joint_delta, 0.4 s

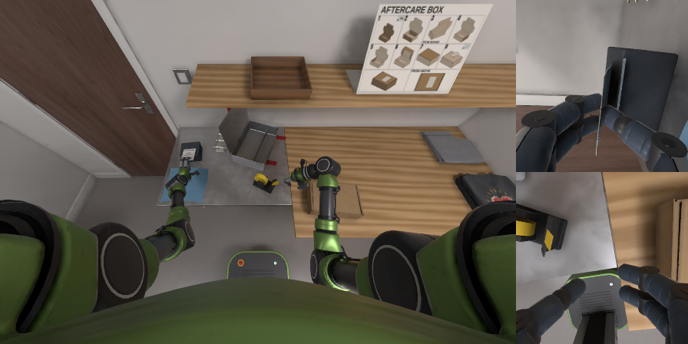R joints 7 -2 109 45 -99 96, 473 -183 187, 11 6 -99, -9 -99 -7, 31, tips 0 -24 146, 12 24 147, -12 23 147. L joints 25 13 55 25 -29 -36, 679 429 101, 98 13 -13, -12 -1 -99, 0, tips 0 6 144, 12 -7 147, -12 -7 146. Torso joints 777. Base. Head 0 60. Camera 100 1 966, 50 0 -87, 0 -100 0

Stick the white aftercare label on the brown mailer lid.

R500500500500500500501t500500500i500500500m500500500 L512401743410328594501t500493497i500508496m500508496 B500500500 E499500
